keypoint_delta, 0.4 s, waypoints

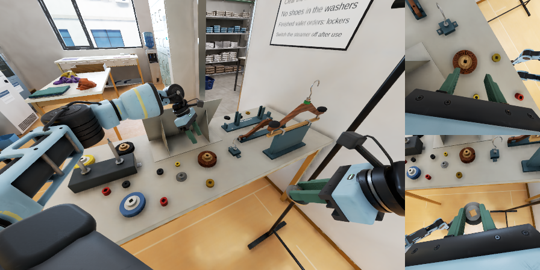R 236 300 180, -33 82 48, 82 -1 58, 31. L -27 374 490, 43 89 -15, -30 -1 -95, 54. Base. Camera 1320, 0 60 80, 100 0 0

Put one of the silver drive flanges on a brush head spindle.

R500499500509501507490501494 L534603496551483522515482529
